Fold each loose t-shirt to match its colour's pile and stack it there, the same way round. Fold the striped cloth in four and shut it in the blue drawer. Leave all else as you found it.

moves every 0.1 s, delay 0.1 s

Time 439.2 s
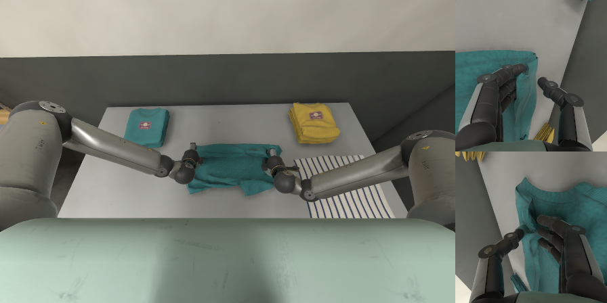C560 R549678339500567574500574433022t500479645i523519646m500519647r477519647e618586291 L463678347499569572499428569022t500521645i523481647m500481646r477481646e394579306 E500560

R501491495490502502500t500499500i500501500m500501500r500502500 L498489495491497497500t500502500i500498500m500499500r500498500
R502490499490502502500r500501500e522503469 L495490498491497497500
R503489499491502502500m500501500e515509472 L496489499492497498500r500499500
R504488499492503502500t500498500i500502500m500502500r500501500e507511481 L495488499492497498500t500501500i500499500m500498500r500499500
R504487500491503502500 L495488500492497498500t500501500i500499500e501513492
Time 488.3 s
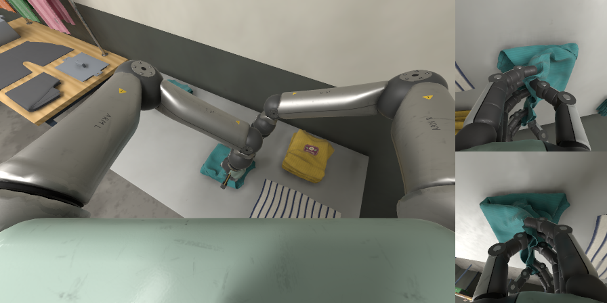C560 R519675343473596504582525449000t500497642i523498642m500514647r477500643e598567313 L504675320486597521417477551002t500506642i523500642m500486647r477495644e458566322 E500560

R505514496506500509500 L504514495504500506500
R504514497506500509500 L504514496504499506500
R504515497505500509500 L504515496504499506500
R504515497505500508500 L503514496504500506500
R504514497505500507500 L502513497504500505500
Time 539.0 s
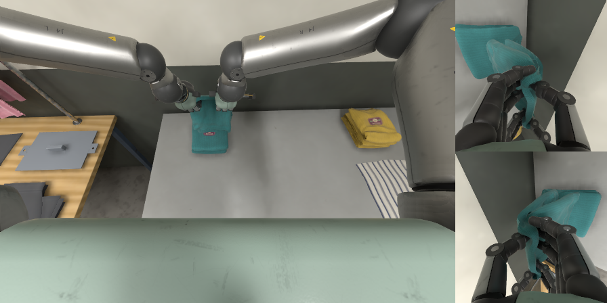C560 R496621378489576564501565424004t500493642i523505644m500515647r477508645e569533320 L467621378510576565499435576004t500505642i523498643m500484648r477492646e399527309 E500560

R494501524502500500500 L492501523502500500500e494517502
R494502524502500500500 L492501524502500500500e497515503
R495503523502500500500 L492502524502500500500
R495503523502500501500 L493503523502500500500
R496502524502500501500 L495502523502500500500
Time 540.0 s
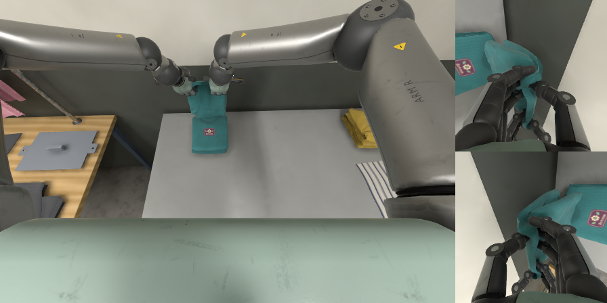C560 R490625405489572569501569428004t500493642i523505644m500514647r477508645e558542322 L461625405510572569499431573004t500505642i523498643m500484648r477492646e402538313 E500560

R501507523502500500500 L499507523502500500500
R502509523502500500500 L499508523503500500500
R502510519502500500500 L499510519e515512509
R502512514502500500500 L500512513502500500500
R502514507502500501500 L500514506502500500500e507517506
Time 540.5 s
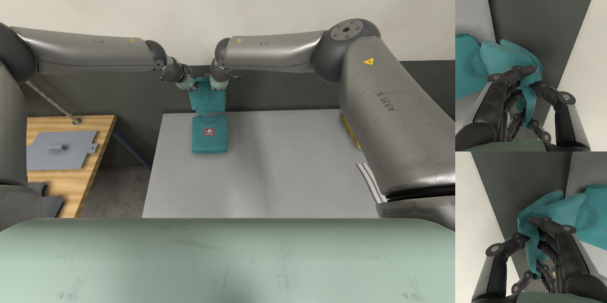C560 R489630417489570570502571429004t500493642i523505644m500514647r477508645e552549322 L461630416510570571499429570004t500505642i523498643m500484648r477492646e408543316 E500560

R503516501502501501500 L500515501502500500500e500522502
R503516498503501500500 L500516498502499500500
R502516496 L500515496502499500500
R502512493502500500500 L500511494502500500500
R503509490502500501500 L500509490502500500500
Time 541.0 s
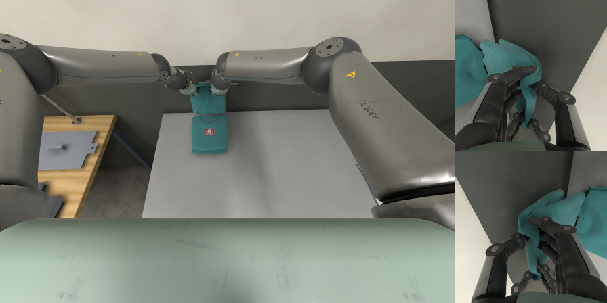C560 R489639417489568573501573432004t500493642i523505644m500514647r477508645e551555322 L461639417509568573499427568004t500505642i523498643m500484648r477492646e407551317 E500560

R503506487502500501500e504500501 L500506487502500501500
R503505484502500500500e504500501 L500505484502500501500
R503503483e505500501 L500503483502500500500
R503502484501500500500 L500502484
R503499490 L500499490501500500500
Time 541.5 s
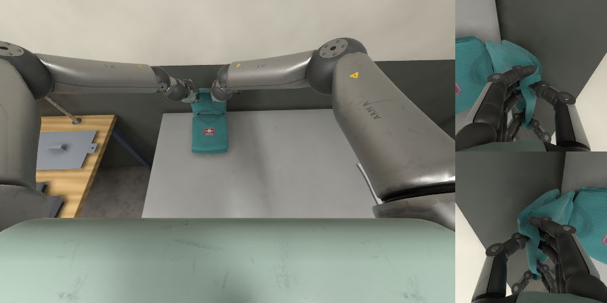C560 R489642410488566574502575434004t500493643i523505644m500514647r477508645e555554323 L461643410509566575499425566004t500505642i523498643m500484648r477492646e403551315 E500560

hold
hold
L500499499
R502499499
R502499499501501500500
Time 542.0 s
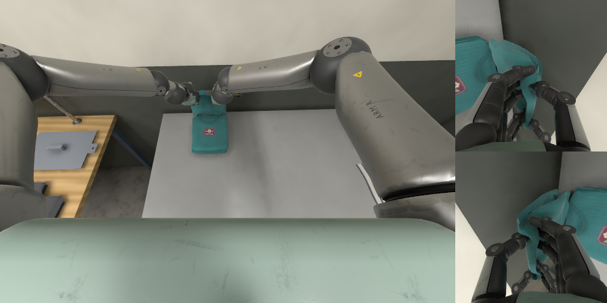C560 R489643409488566574502575434004t500493643i523505644m500514647r477508645e555554323 L461643408510566575499425566004t500505642i523498643m500484648r477492646e403552315 E500560

hold
hold
hold
hold
R503501496 L500500496501500500500
R503503492 L500502493
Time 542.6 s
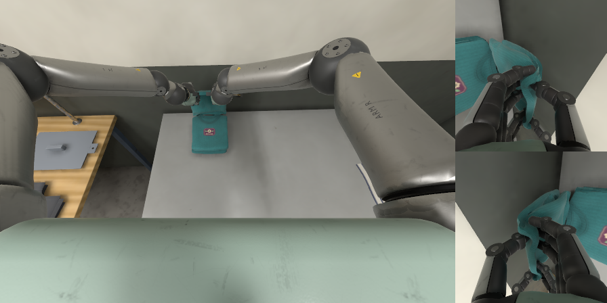C560 R489643408489565575501576435004t500493643i523505644m500514647r477508645e555554323 L461643408510565575499425566004t500505642i523498643m500484648r477492646e403552315 E500560

R504504490501500500500 L500504491502500500500
R504505490 L501505490e495511498
R504507489502500501500 L501507489502499501500e494514498
R503507488 L500507488e496513497
R504507487 L500507488502500500500
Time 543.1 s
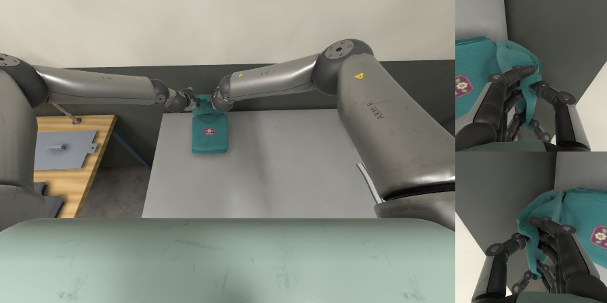C560 R490647403488564576501577436004t500493643i523505644m500514647r477508645e557555323 L462647403509564577499423564004t500505642i523498643m500484648r477492646e400556313 E500560

R504509486502501500500 L500508487502500500500
R504509486t500518490 L501509486502500500500
R504509486502500500500 L501509486502500500500
R504509486502500500500 L501509485502500500500e497511497
R504510486502500500500 L500509486502499500500e494515495
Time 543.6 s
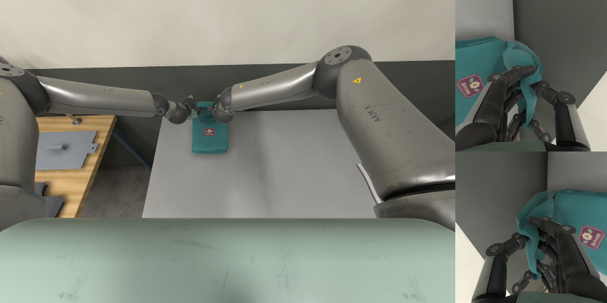C560 R491652396488561578501579438004t500493643i523505644m500514647r477508645e558558323 L462652396509561579499421561004t500505642i523498643m500484648r477492646e397560312 E500560

R503510486 L500510486502499500500e496514496
R503510486502500500500 L500510486502500501500e499510498
R503510487 L500509487502500501500e500507499
R504510487502500501500e504511499 L500509487502500500500e497512496
R504509488e507513499 L500509488e497514495
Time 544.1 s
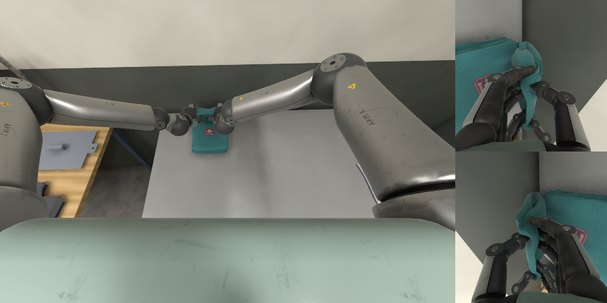C560 R491658390488559580501580441004t500493643i523505644m500514647r477508645e559562323 L463658389509559580499419559004t500505642i523498643m500484648r477492646e395566310 E500560

R503508488501500500500e506512499 L500508488502499500500e498513496
R503507489501500500500 L500507490
R503507491 L500507490
R502507492501500500500 L500505492501500500500
R502506492502500500500 L500505493e499509497
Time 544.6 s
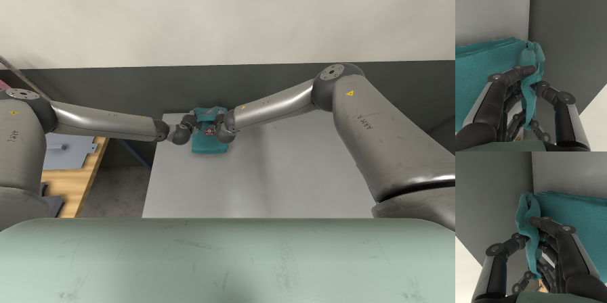C560 R491662385488558581501581442004t500493643i523505644m500514647r477508645e560566322 L463662384509557581498418558004t500505642i523498643m500484648r477492646e395570309 E500560

L499503495
R502500497
hold
hold
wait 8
R503500497 L500500497501499501500
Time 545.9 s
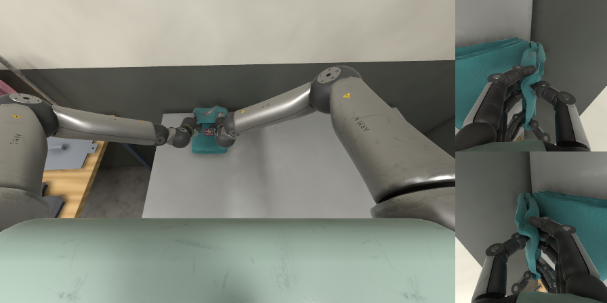C560 R491663384488557581501582443004t500493643i523505644m500514647r477508645e560567322 L463663383509557581498418558004t500505642i523498643m500484648r477492646e394572308 E500560

R503502495 L500502495
R503504493 L500503493502500500500
R502504492501500500500 L500504492e499508497
R502505491 L500505491e497510495
R502505490501500500500 L499505490501499500500e499511496
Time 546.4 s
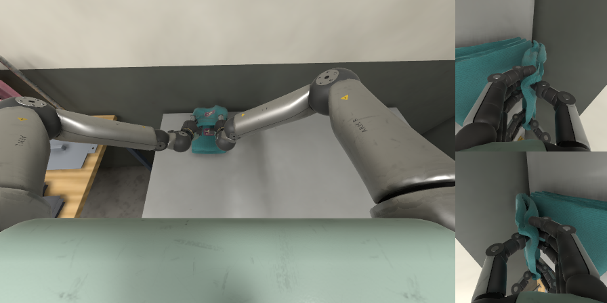C560 R492666381488557582501582443004t500493643i523505644m500514647r477508645e560569322 L463666380508556582499417556004t500505642i523498643m500484648r477492646e394575307 E500560

R503506490502500500500 L500505490502499500500e500510497
R503506489 L500506489e500509497
R503506489501499501500 L501506488502500501500e501510497
R503506489501499501500 L500506488e501509497
R502506488502500500500 L500506488e501510497
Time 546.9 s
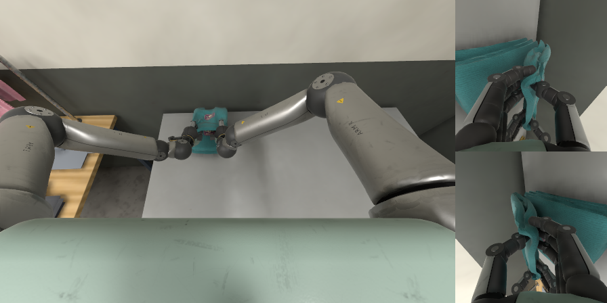C560 R492669376486555582502583445004t500493643i523505644m500514647r477508645e559570322 L463669375508554584499416554004t500505642i523498643m500484648r477492646e394579305 E500560

R502506488 L500505489e500510496
R503506489 L500505489502499500500e501511496
R503505490 L500504490e502510497
R503504490501500501500 L500505490e501509497
R502504491 L500504491501500500500e500509496
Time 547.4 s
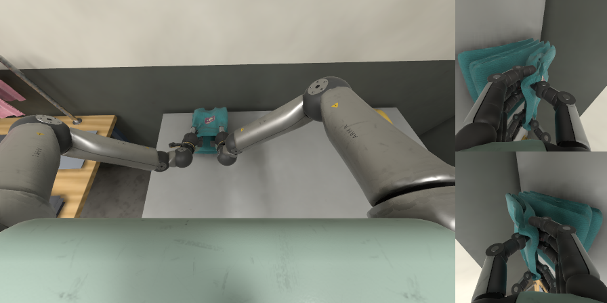C560 R492672370487553583502584446004t500493643i523505644m500514647r477508645e558573321 L464672370507553585498415553004t500505642i523498643m500484648r477492646e394584304 E500560

R502503492501500500500 L500504491e500510495
R502502493 L499503493e500508496
R502501495 L499501496e500504498
Le500502499
hold
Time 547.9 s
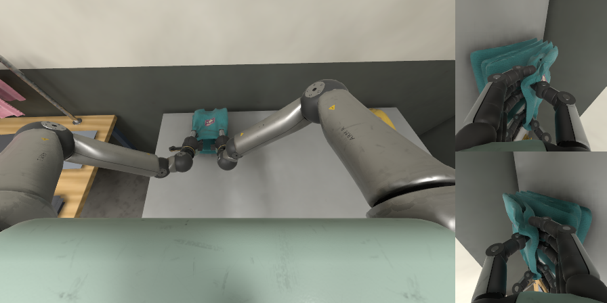C560 R492674368487553584502585447004t500493643i523505644m500514647r477508645e557574321 L464674367508553585498415553004t500505642i523499643m500484648r477492646e394587302 E500560

hold
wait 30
R502500497 L500500497501500500500
R502502495501500500500 L500501495e500507496
R502503493 L499503493501500501500e499510494
R501504493501500500500 L498504492e500510494
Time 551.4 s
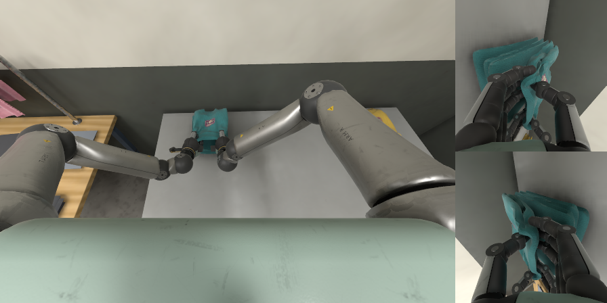C560 R492675366487552584502585447004t500493643i523505644m500514647r477508645e556575321 L464675366508552585499415552004t500505642i523499643m500484648r477492646e394589301 E500560

R501505492502501500500 L499504492502500500500e501510495
R502504492 L499503492e502510495
R503504492501500500500 L500504492e502511494
R502504492501500501500 L500504492502500500500e502511494
R502504493501500501500 L499504492e501511494
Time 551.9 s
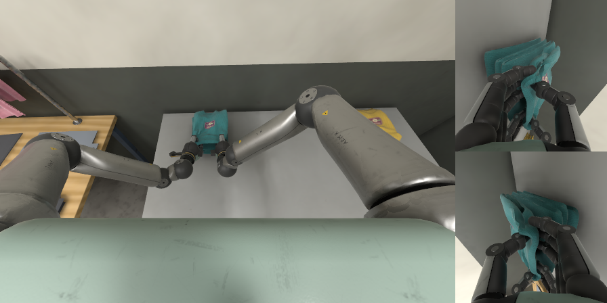C560 R492678363487550585501586449004t500493643i523505644m500514647r477508645e554578320 L464677362508550586499413550003t500506642i523499643m500484648r477492646e395594298 E500560

R502503494501500500500 L499504494e501509495
Le501506496
L499502498
Rr500491496 L499502498
hold
hold
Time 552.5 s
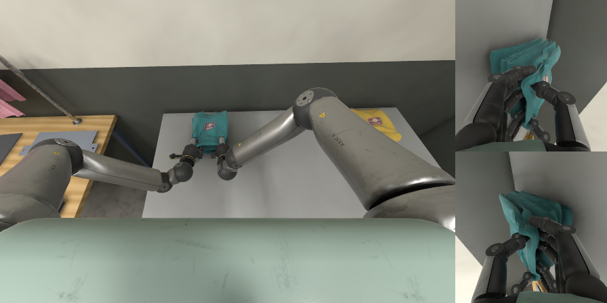C560 R492679362487550586502587450004t500493643i523505644m500514647r477508645e554578320 L464678361508549587498413550003t500506642i523499643m500485648r477492646e395596297 E500560

hold
hold
hold
hold
hold
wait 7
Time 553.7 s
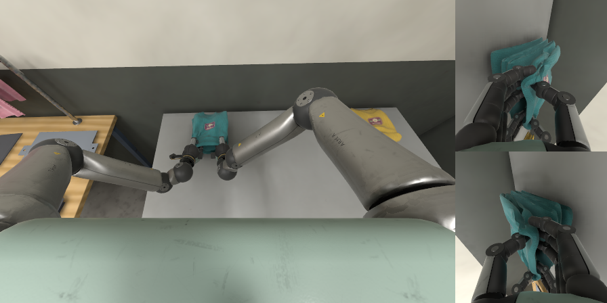C560 R492679362487550586502587450004t500493643i523505644m500514647r477508645e554578320 L464678361508549587498413550003t500506642i523499643m500484648r477492646e395596297 E500560

hold
hold
hold
hold
hold
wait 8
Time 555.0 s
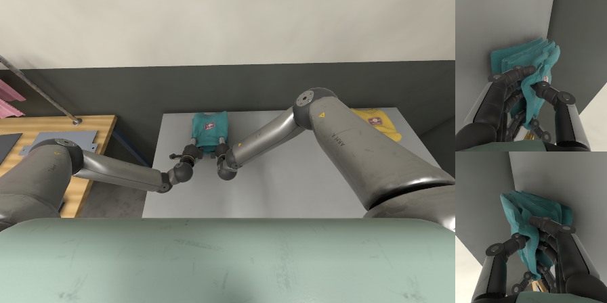C560 R492679362487550586502587450004t500493643i523505644m500514647r477508645e554578320 L464678361508549587499413550003t500506642i523499643m500484648r477492646e395596297 E500560

hold
hold
hold
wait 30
Rt500516492i500495498m500485495r500492497 L499499499
R502498500t500513493i500497498m500486495r500494497 L499498499t500489494i500499500m500514494r500507497e498504495
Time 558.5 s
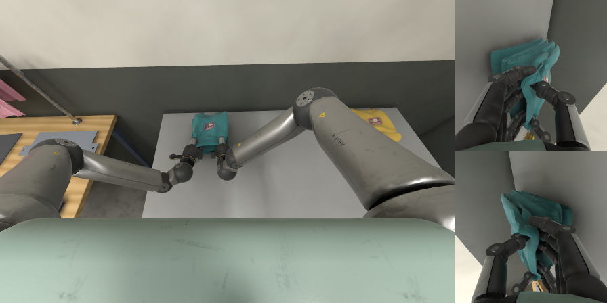C560 R492679362487550586502587450004t500493643i523505644m500514647r477508645e554578320 L464678361508549587499413550004t500506642i523499643m500484648r477492646e395596297 E500560

R502496500t500508496i500499499m500489496r500496498 L499497500t500500499i500493503m500508498r500500499
R501495500t500501500i500504501m500494498r500501500 L499497500t500507503i500490504m500504499r500497501
R501495500t500491502i500510502m500501499r500507501 L500496500t500512503i500486504m500500499r500493501
R502496500t500494502i500507502m500499499r500504501 L501496500500499500500t500508502i500490502m500503498r500496500
R501496500t500491502i500509502m500502499r500506501 L501496500t500510501i500493501m500499498r500494500
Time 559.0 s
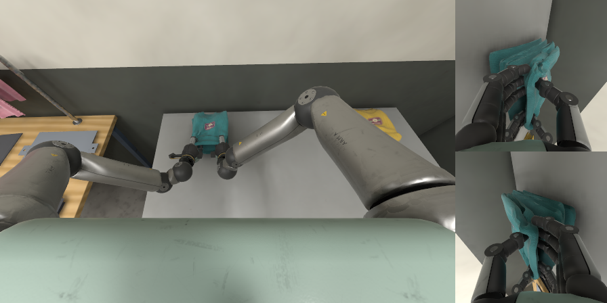C560 R493677362487550586501587450010t500487644i523512646m500515647r477514646e555577320 L463677361507550587498413550012t500515645i523486647m500485647r477486647e394597296 E500560

R500496500t500494501i500504501m500500499r500502500 L501496500t500503500i500499500m500500499r500499500
R500496500t500493500i500505500m500504500r500504500 L501496500t500503500i500497500m500496500r500497500
R501497499t500494500i500505500m500506500r500505500 L501496500t500504500i500495500m500494501r500495500
R501498499r500505500 L501497499
hold
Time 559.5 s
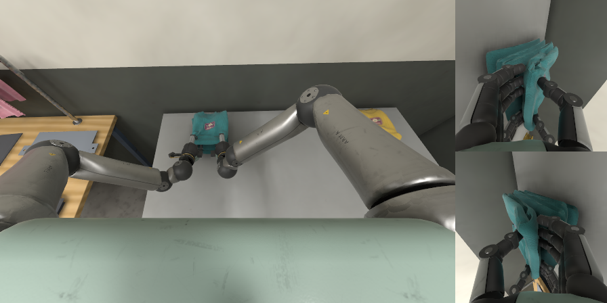C560 R493676363487550586501587450024t500478645i523520647m500520646r477520647e555577320 L463676362507550587498413550023t500522645i523480647m500481647r477480647e393596296 E500560

hold
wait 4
R502499499 L503499499
hold
R502498499501500500500
hold
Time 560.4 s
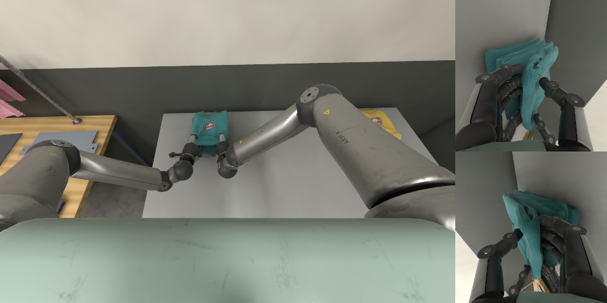C560 R493676363487550586501587450026t500477645i523521647m500521646r477521647e555577320 L464676362507550587498413550026t500523645i523479647m500480647r477479647e393596296 E500560

L501499498
Ri500501500 Lm500499500
R500499495 L502499495
R500499491m500501500r500501500 L502498491r500499500e498505495
R501498489t500499500i500501500 L501497489t500501500i500499500m500499500e496507492
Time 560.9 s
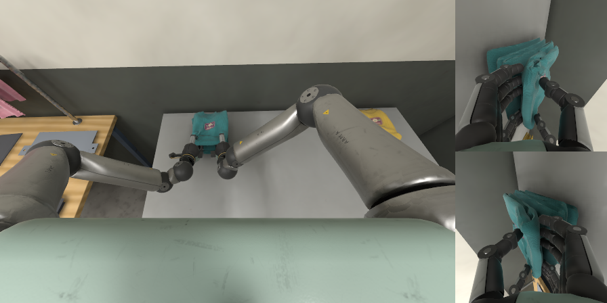C560 R493675361487549586502587450027t500477645i523522647m500521646r477521647e556577320 L464676360507550586498413550026t500523645i523479647m500479647r477479647e393597295 E500560

R501497488 L501497487e497506493
R500497487t500498500i500502500m500502500r500502500 L501496486t500502500i500498500m500498500r500498500e499504495
R501498486499500500500t500499500i500500499m500501500r500501500 L501497486500501501500t500501500i500499500m500499500r500499500
R501498485t500498500i500502500m500502500r500502500 L501497485t500502500i500498500m500498500r500498500e497505494
R501496484t500499500i500501500m500501500r500501500 L501496484500500500500t500501500i500499500m500499500r500499500e495508489
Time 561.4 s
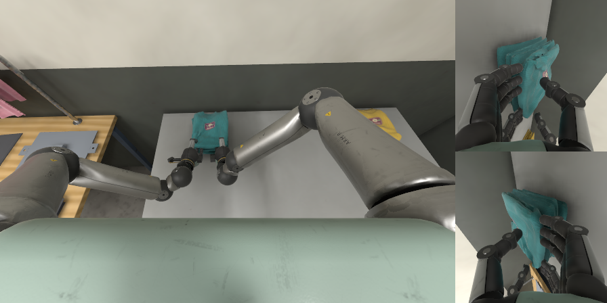C560 R493674354487550585502586450030t500475645i523523646m500523647r477523647e558579320 L464674353508550586499414550030t500525645i523477647m500477647r477477647e392600292 E500560

R501495483499500500500t500498499i500502500m500501500r500501500 L500495483499500500500t500502500i500498500m500499500r500499500e495506490
R502495482498500500500t500499500i500501500 L499494482498500500500t500501500i500500499
R503495483498500500500t500499500i500501500m500501500r500501500 L499494482498500500500i500499500m500499500r500499500
R504493484498500500500t500499500i500501500 L500494483498500500500e495502492
R504493484497500500500m500501500r500501500 L500493483497500500500t500501500r500499500e493502491
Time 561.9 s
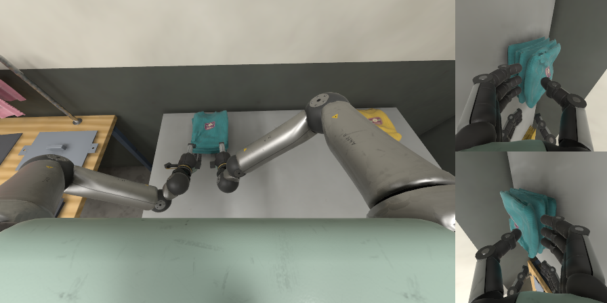C560 R493672345487553584502585447033t500474645i523524647m500524647r477524647e563582319 L463672344508553584499416554032t500526645i523476647m500476647r477476647e389602287 E500560

R504493483495500500500 L499493483496500500500i500499500e491501489
R505493483495500500500 L497492483495499500500e488500487
R506492485495500500500m500501500r500501500 L497491484494500500500e488495489
R506492486494500500500 L497491485495500500500m500499500
R506492487494500500500 L497492486495500500500
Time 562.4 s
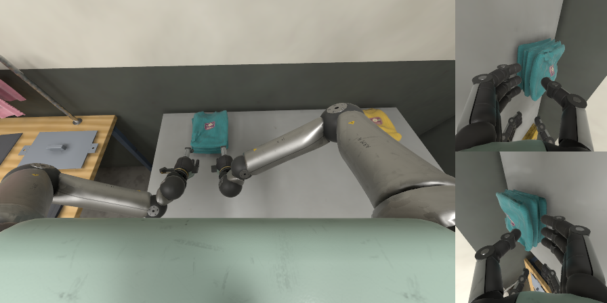C560 R496668337487562578502579438035t500473645i523525647m500525647r477525647e576589314 L461668336508561579499421561034t500527645i523475647m500475647r477475647e383600282 E500560

R506492487495500500500 L497492487495500499500
R506492488496500500500t500499500i500501500 L496492489495500500500
R505492490496500500500 L496492489495500500500t500501500i500499500r500499500
R505492491496500500500 L496492489496500500500
R506494492497500500500 L496493491497500500500
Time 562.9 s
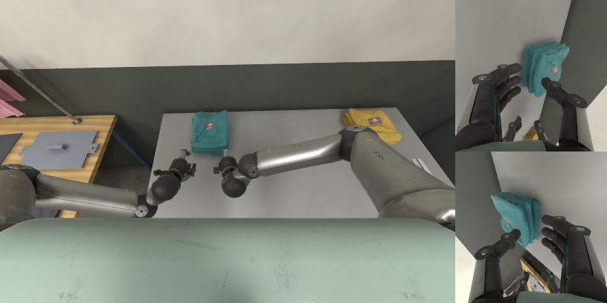C560 R498664331487569572502572431035t500473645i523526647m500526647r477526647e588600304 L458664330508568573498427568035t500527645i523474647m500475647r477474647e377595279 E500560

R505494493497500500500 L497494492497500500500
R504496495 L498495494
L500498497499500500500
hold
hold
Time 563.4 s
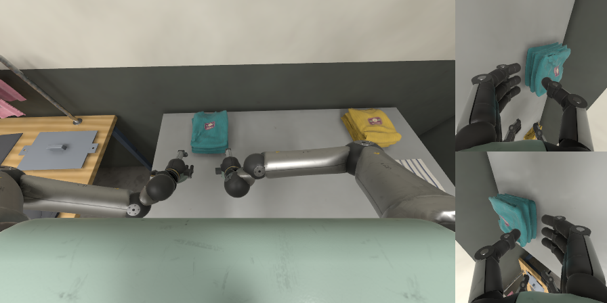C560 R500663330487571570502570429036t500473645i523526647m500526647r477526647e591604300 L457663328508570571498429571035t500527645i523474647m500475647r477474647e374592277 E500560

hold
hold
L502499497
hold
L502499498
hold
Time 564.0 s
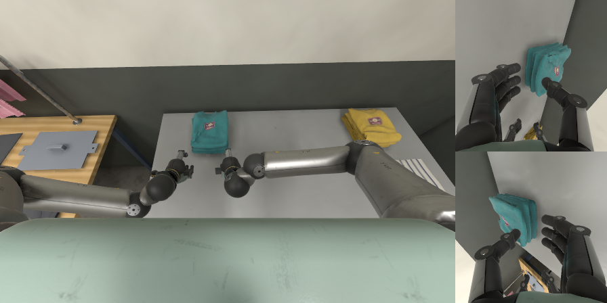C560 R500663330487570570502571429036t500473645i523526647m500526647r477526647e591604300 L457663328508570570498429571035t500527645i523474647m500475647r477474647e374592277 E500560

hold
hold
B500497500
B499493500
B498488500
B498482500
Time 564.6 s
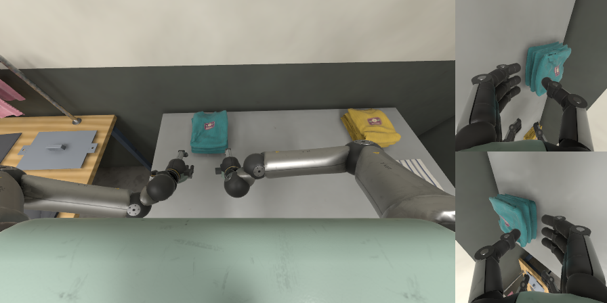C560 R500663329487571570502570429036t500473645i523526647m500526647r477526647e593604299 L458663328508571570498429571035t500527645i523474647m500475647r477474647e376592277 E500560

B498476501
B497472501
B496466500
B496462500
R501499499 B495457501
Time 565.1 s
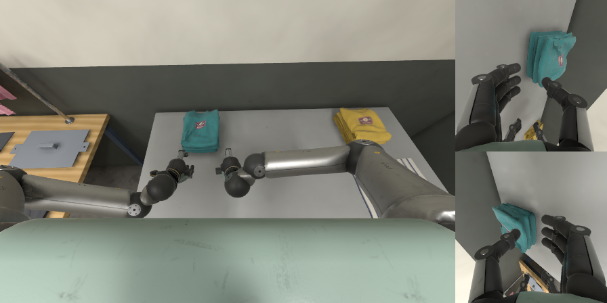C560 R500663329487571570502571429036t500473645i523526647m500526647r477526647e594604300 L458663328508570570498429571035t500527645i523474647m500475647r477474647e377592277 E500560

B495453501
B495449501
B494446501
B493442501
B493438501
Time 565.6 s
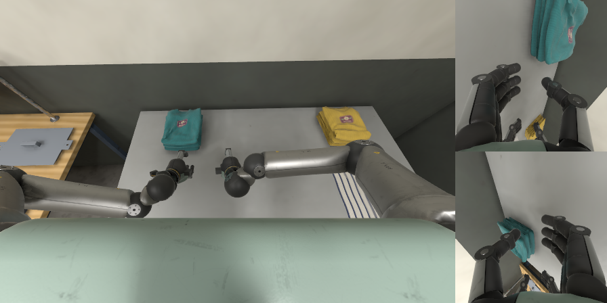C560 R500663330487571570502570429036t500473645i523526647m500526647r477526647e595604299 L458663328508571570498429571035t500527645i523474647m500475647r477474647e378592277 E500560

L502499497 B493435501
B493433501
B493432501
B492430501
B492429501
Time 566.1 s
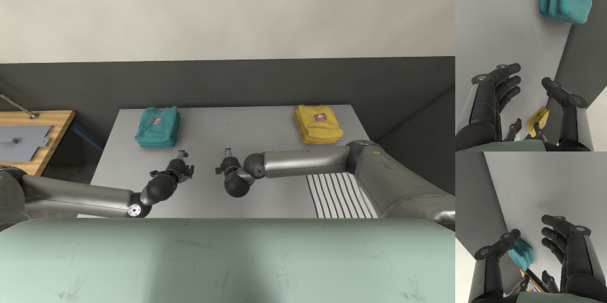C560 R500663330487570570502571429036t500473645i523526647m500526647r477526647e595604299 L457663328508571570498429571035t500527645i523474647m500475647r477474647e378593277 E500560

B492427501
B492427501
B492427501
B492428501
B493428502
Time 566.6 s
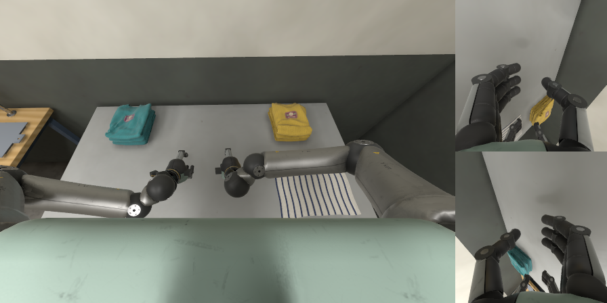C560 R500663330487570570502571429036t500473645i523526647m500526647r477526647e595604300 L457663328508570570498429571035t500527645i523474647m500475647r477474647e378593277 E500560

B493429501
B492431501
B492433501
B493434501
B494438501
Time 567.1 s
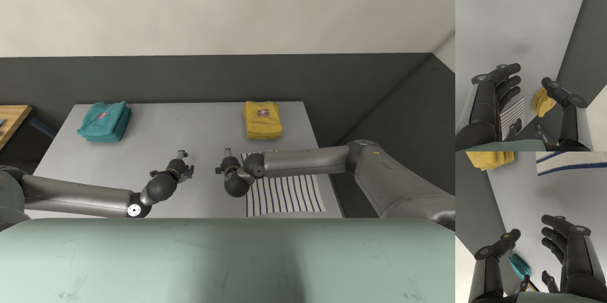C560 R500663330487570570502571429036t500473645i523526647m500526647r477526647e595604300 L457663328508570571498429571035t500527645i523474647m500475647r477474647e378593277 E500560

B494441501
B494444501
B494448501
B494451501
B495455501
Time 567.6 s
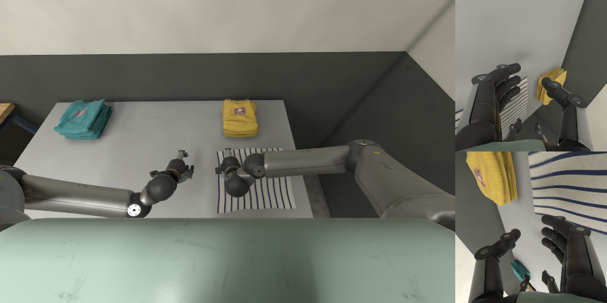C560 R500663330487570570502571429036t500473645i523526647m500526647r477526647e593604299 L457663328508571570498429571035t500527645i523474647m500475647r477474647e377593277 E500560

B496460501
B496465500
B497470500
B497475501
B498480501
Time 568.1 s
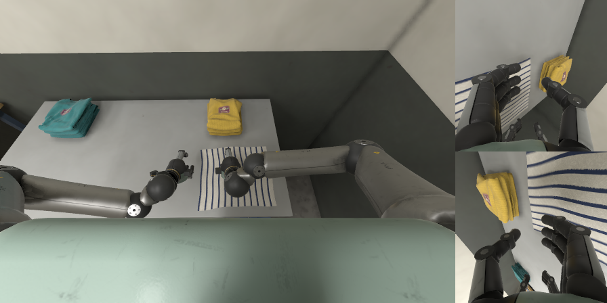C560 R499663330487570570502571429036t500473645i523526647m500526647r477526647e592604300 L457663328508570570498429571035t500527645i523474647m500475647r477474647e375593277 E500560

B498485500
B499491500
B500496500
hold
hold
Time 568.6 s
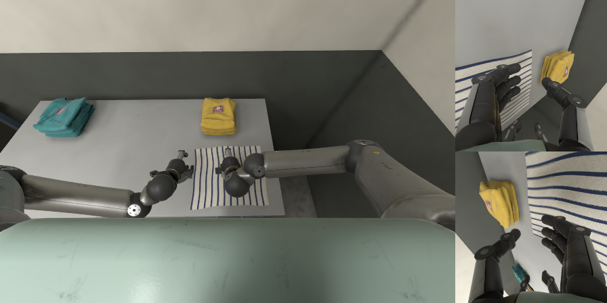C560 R499663330487570570502571429036t500473645i523526647m500526647r477526647e591604300 L457663328508570570498429571035t500527645i523474647m500475647r477474647e374593277 E500560

hold
hold
hold
hold
R500501501499499500500
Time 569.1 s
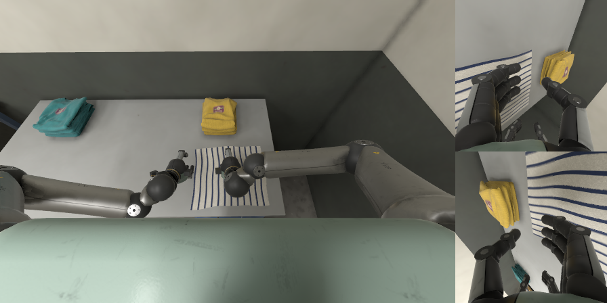C560 R500663330487570570502571429036t500473645i523526647m500526647r477526647e591604300 L457663328508570570498429571035t500527645i523474647m500475647r477474647e374593277 E500560

R499504504498498500500
R498507507497498500500
R497510510496497501500
R498512513494496501500e498485512
R499513516492495500500e498485512
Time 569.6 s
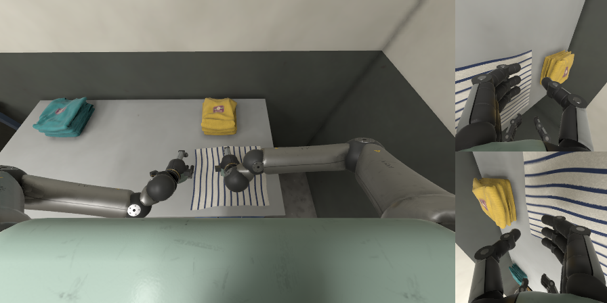C560 R498667334484574565505567426036t500472645i523526647m500526647r477526647e591600303 L457663328508570570498429571035t500527645i523474647m500475647r477474647e374593277 E500560

R501515518491494500500e499483511
R503514521490495500500e499480513
R506512522488496501500e498478513
R509509522486496501500e498476513
R512505523486497501500e497474513
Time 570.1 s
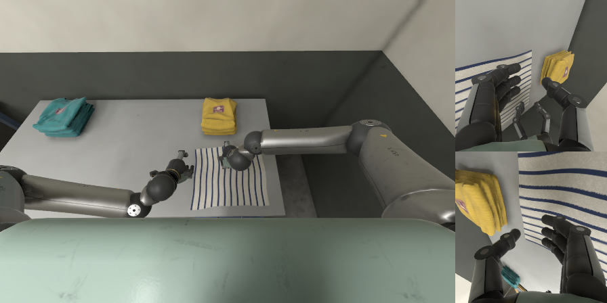C560 R500675345478585548512551415036t500472645i523526647m500526647r477526647e590589310 L457663328508570570498429571035t500527645i523474647m500475647r477474647e375593277 E500560

R515501523485499500500e497473513
R520499520485499499500e495473512
R529499517484500496500e493469513
R539497514484501492500e491466513
R543492513485503491500e491466511
